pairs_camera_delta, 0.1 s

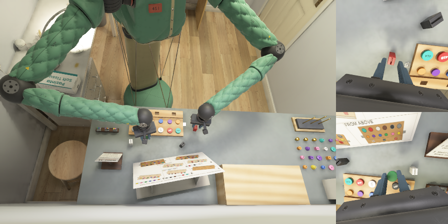R -123 143 1048, -5 56 82, -95 24 -22, 27. L 178 86 1174, -10 42 90, -99 -15 -4, 32. Base. Camera 1143, 10 -42 -90

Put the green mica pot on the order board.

R: position x=+15 y=-35 z=+37 rotation rx=+0.1 ry=+0.0 rz=-0.1 grip=-6 | L: position x=+0 y=+0 z=+0 | base forward=+0 left=+0 turn_left=+0.0
